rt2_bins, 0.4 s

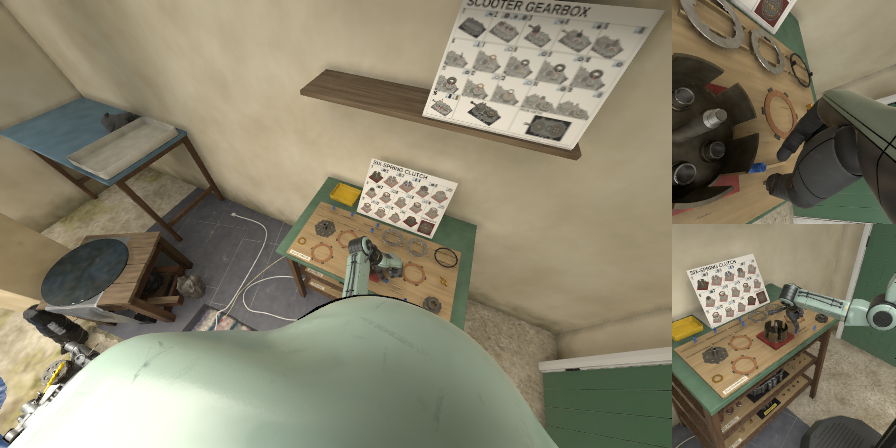R 494 -23 75, -25 -26 -93, 72 -69 0, 9, tips 20 37 149, 21 76 151, 8 52 90, -13 48 80. Base. Camera 52 19 986, 53 25 -81, 43 -90 0

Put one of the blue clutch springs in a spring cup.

0 127 125 125 128 128 133 235 128 128 128 128 128 128 128 128 128 128 128 128 128 128 128
